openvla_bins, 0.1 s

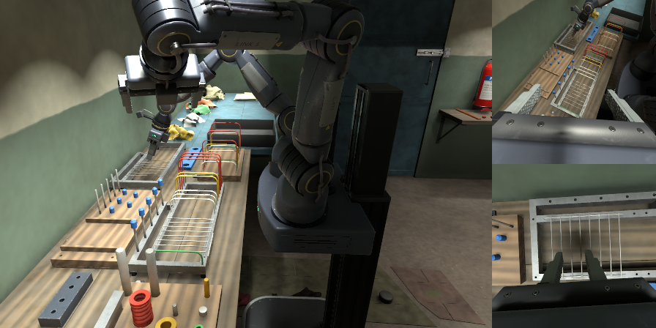R -383 -37 1309, -38 85 36, 0 -39 92, 37. L -158 -115 614, -25 30 92, 94 -13 30, 110. Base. Camera 1445, 0 -92 -39

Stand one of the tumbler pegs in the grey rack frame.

122 133 112 127 121 136 39 128 128 128 128 128 128 255 128 128 128
